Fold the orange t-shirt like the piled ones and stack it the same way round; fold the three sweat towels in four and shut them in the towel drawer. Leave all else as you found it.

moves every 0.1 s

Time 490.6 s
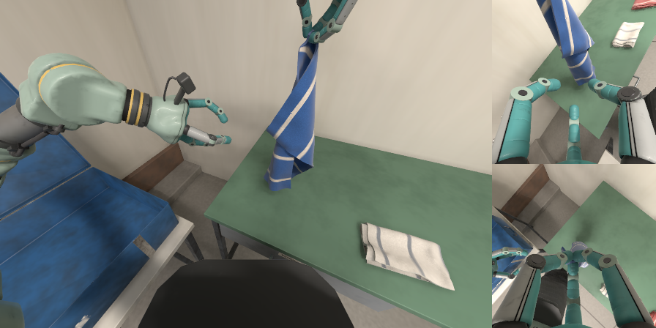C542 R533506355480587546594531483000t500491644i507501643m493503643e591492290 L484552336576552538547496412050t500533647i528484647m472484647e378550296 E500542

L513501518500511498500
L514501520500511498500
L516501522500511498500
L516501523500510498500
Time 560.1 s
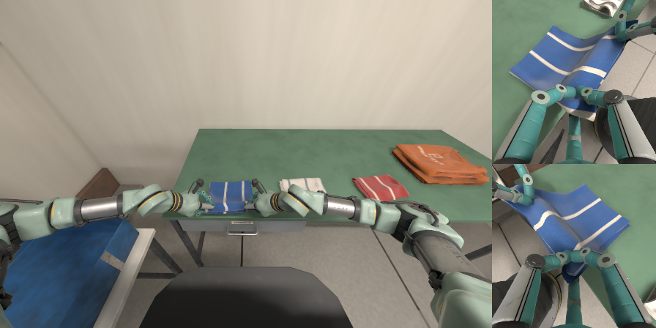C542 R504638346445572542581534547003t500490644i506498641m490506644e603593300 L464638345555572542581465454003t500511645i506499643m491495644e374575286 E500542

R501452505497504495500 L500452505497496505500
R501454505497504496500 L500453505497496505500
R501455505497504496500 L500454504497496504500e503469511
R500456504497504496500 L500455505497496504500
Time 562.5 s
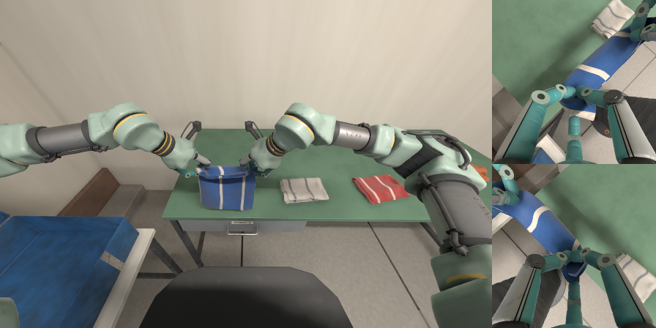C542 R504592349461584538591527532003t500490644i506497641m490506644e594556316 L464592349539584539591472468003t500511644i506499643m491495644e378545295 E500542

hold
hold
hold
hold
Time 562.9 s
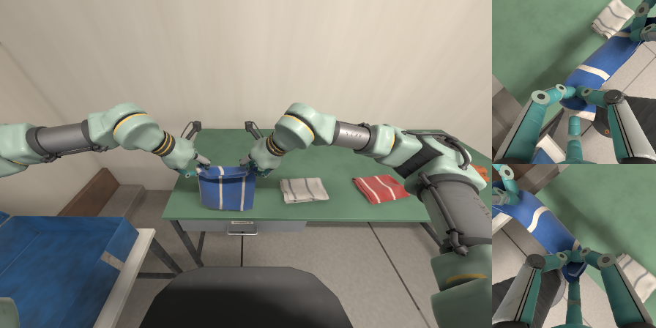C542 R504592349461584538591527532003t500490644i506497641m490506644e594556316 L464592349539584539591472468003t500511644i506499643m491495644e378545295 E500542

hold
hold
hold
hold
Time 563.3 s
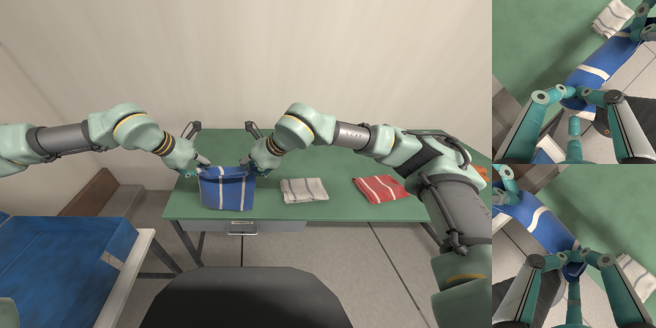C542 R504592349461584538591527532003t500490644i506497641m490506644e594556316 L464592349539584539591472468003t500511644i506499643m491495644e378545295 E500542

hold
hold
hold
hold
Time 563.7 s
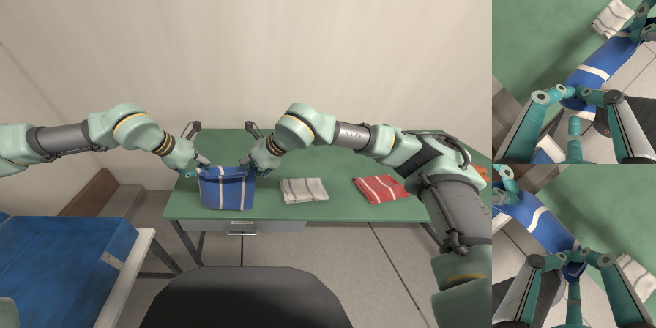C542 R504592349461584538591527532003t500490644i506497641m490506644e594556316 L464592349539584539591472468003t500511644i506499643m491495644e378545295 E500542

hold
hold
hold
hold
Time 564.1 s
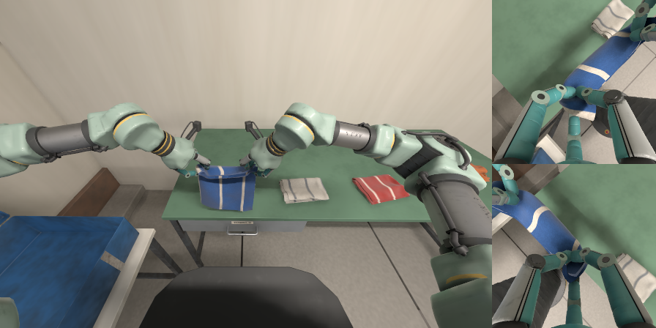C542 R504592349461584538591527532003t500490644i506497641m490506644e594556316 L464592349539584539591472468003t500511644i506499643m491495644e378545295 E500542

hold
hold
hold
hold
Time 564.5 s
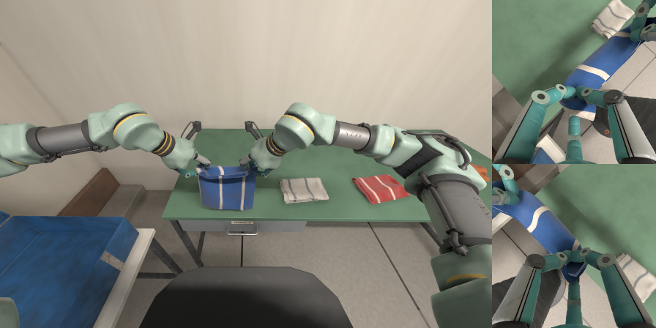C542 R504592349461584538591527532003t500490644i506497641m490506644e594556316 L464592349539584539591472468003t500511644i506499643m491495644e378545295 E500542

hold
hold
hold
hold
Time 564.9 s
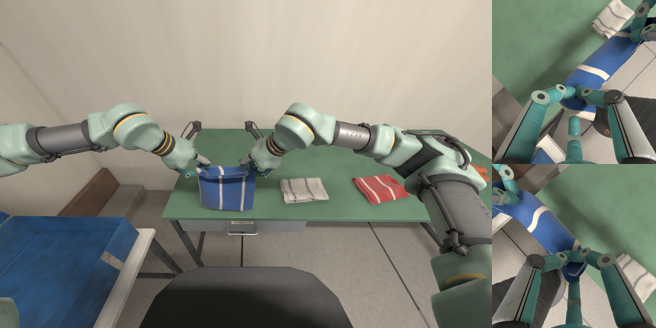C542 R504592349461584538591527532003t500490644i506497641m490506644e594556316 L464592349539584539591472468003t500511644i506499643m491495644e378545295 E500542

hold
hold
R502503501 L499502501
R502507504501500501500 L499507504501500500500
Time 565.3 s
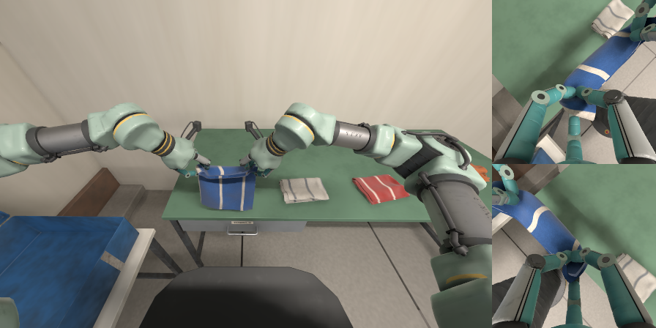C542 R504592349461584538591527532003t500490644i506497641m490506644e594556316 L464592349539584539591472468003t500511644i506499643m491495644e378545295 E500542

R502512507 L499512507
R502515508 L499515508
R502517510 L499516510501499500500
R502517511501501500500 L499516511
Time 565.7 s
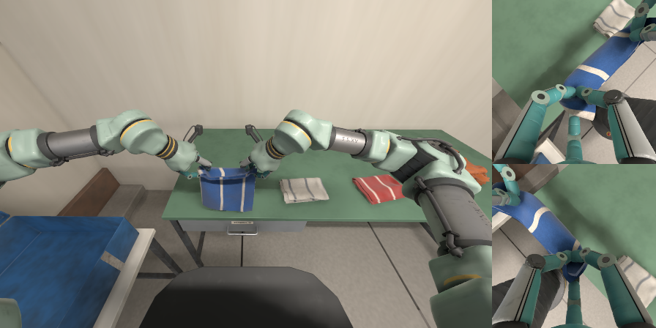C542 R504597352460583539590528533003t500490644i506497641m490506644e595559316 L464597352539583539591472468003t500511644i506499643m491495644e379548296 E500542

R502516514 L499515513e505508506
R502515516 L499514516e506507507
R502513519 L499513519e507507508
R502513522 L499513522500500500500e510506510
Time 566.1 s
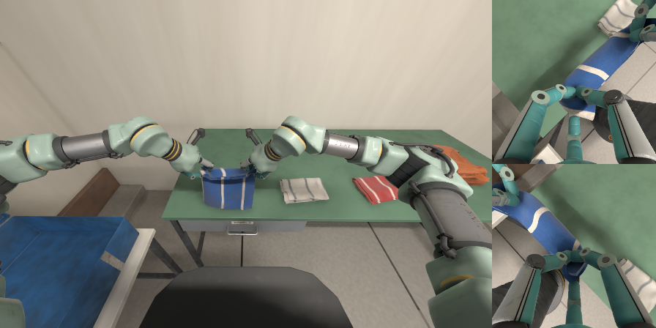C542 R504602357461583540591528532003t500490644i506497641m490506644e594563316 L464602357540583540591472468003t500511644i506499643m491495644e380550298 E500542

R502513524500500500500 L499513524e511508511
R501513526 L499512526e511509511
R501513527 L499512527e513509512
R502513527 L499512527
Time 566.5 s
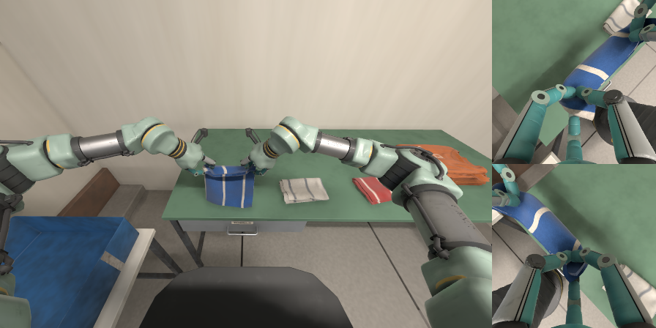C542 R503606365460583539590528532003t500490644i506498641m490506644e592566316 L464607365540583539590471468003t500511644i506499643m491495644e384553301 E500542

R502514527 L499513528501499500500
R502515528501501501500 L499514528
R502516529502502501500 L499515529502498500500
R502517530m533480469 L499516530502498499500
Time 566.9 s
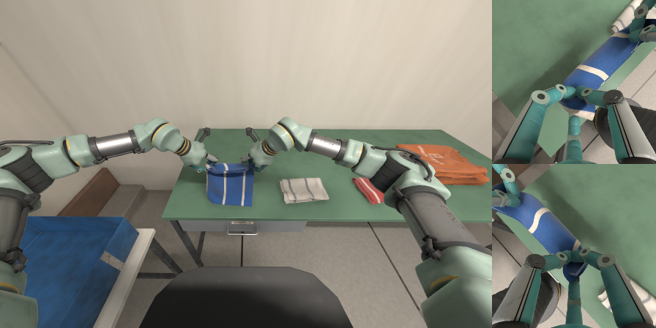C542 R503611375460583540590528532003t500490644i506498641m490506644e589569317 L464611374540582540590471468003t500511644i506499643m491495644e388556304 E500542

R502517529502502501500 L499516530
R502517529 L499517529501498499500
R502518526502502501500 L499517526502498499500
R502518523502502501500 L499518523
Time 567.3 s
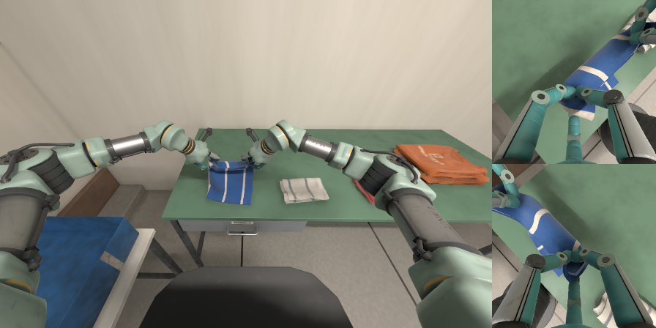C542 R503617384460582542591529531003t500490644i506498641m490506644e584573318 L464617384541581542591470470003t500511644i506499643m491495644e393560308 E500542

R502517520502502501500 L499517519502498500500
R501517517502502502500 L499517517502498500500
R501517514 L498516515502498499500
R502517512502501501500 L499516513502498499500
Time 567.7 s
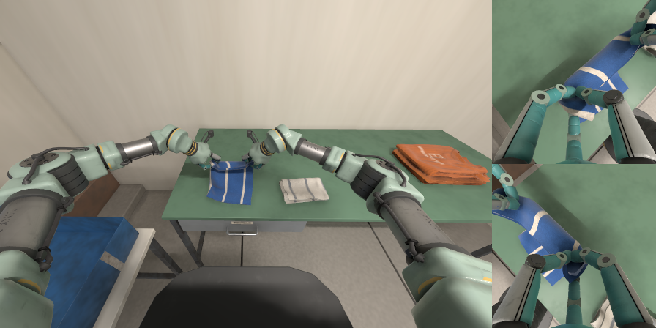C542 R503623391459580544591530530003t500490644i506497641m490506644e581577318 L464623390541580544591470471003t500511644i507499643m491495644e397565310 E500542

R502517510502501501500 L499516510502498499500
R502518506502501501500 L499516506502499499500
R502518501502500502500 L499517500502500499500
R502518495502499502500 L499517495502501499500
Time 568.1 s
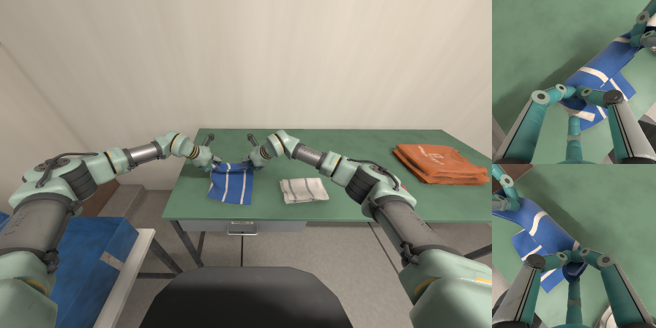C542 R503629393458579545590531530003t500490644i506497641m490506644e579581317 L464629393542579545591469471003t500511644i507499643m491495644e398569310 E500542

R502518489502498501500 L498518489502502499500
R502518485502497501500 L499518485502503499500
R502519482502497501500 L499518481502503499500
R502518480502497502500 L499517480502503499500
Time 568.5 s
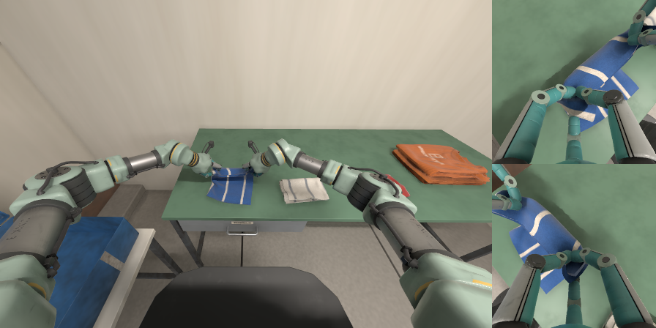C542 R503635390456577545589531533003t500490644i506497641m490506644e582585315 L464635390544577546589468468003t500511644i506499643m491495644e396573308 E500542

R502518479 L498517479501502499500
R502517479502497501500 L499516479501503498500
R502516478502497501500 L499516478501503498500
R502516478501497501500 L499515479502503498500
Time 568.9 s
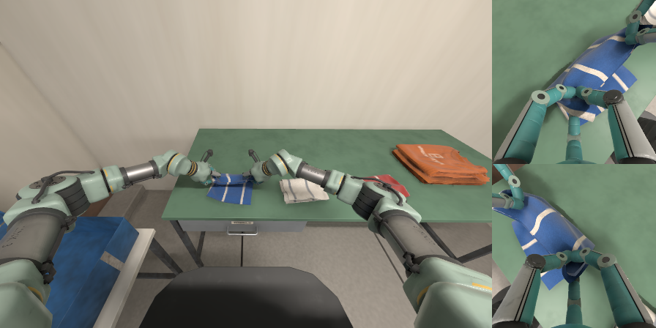C542 R503641383453576545587532536003t500490644i506497641m490506644e585590312 L464641383547576545587467464003t500511644i506499643m491495644e392577304 E500542

R502513480501497502500 L499513480502503499500
R501511483501497502500 L498509484502503499500
R502507489m533480470 L499505489
hold
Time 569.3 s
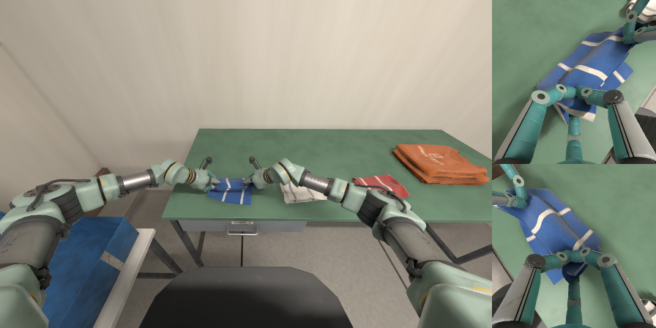C542 R504645378450574545586533539003t500490644i506497641m490506644e588594309 L464645378550574545586466461003t500511644i506499643m491495644e390580301 E500542

L500500496
hold
L499499498
hold
hold
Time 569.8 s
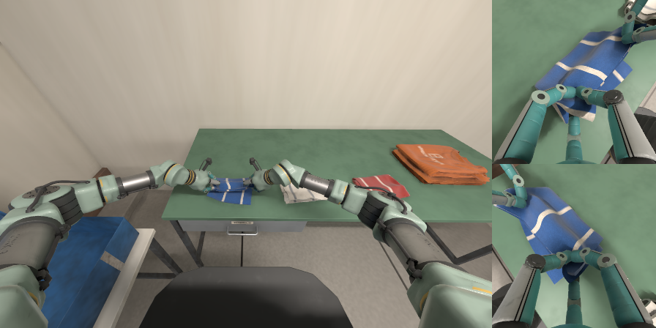C542 R504645378450574545585534540003t500490644i506497641m490506644e589594308 L464645378550574545585466460003t500511644i506499643m491495644e389580301 E500542

R500499498500501500500 L498499503500502501500
R498500497500503499500 L497500509499504501500
R497501497500504499500 L497501515499506501500
R496501496499504499500 L496501518499506502500
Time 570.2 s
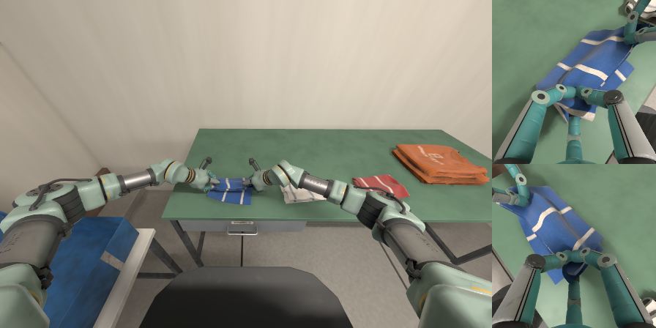C542 R503646378451575546586533538003t500490644i506497641m490506644e588595308 L463646380551575543584467458003t500511644i506499643m491495644e391580302 E500542

R495502496499505499500 L496501519499507502500
R495502495499505499500 L496501519500507502500
R495503494499505498500 L496501516500507501500
R496504493499504498500 L496502512500507501500
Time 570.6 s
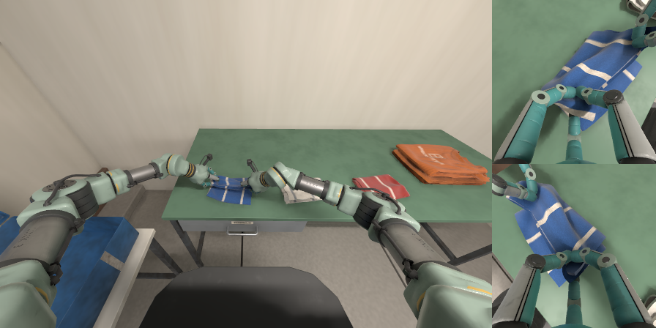C542 R501647377455576547589533533003t500490644i506497641m490506644e586596309 L462647386553576538581467452003t500511644i506499643m491495644e396581306 E500542

R496506492498504498500 L496504505499506502500
R497508490498504498500 L496505499499506502500
R498510488498504498500 L496508493499505503500
R499512485498503498500 L496510489499505503500
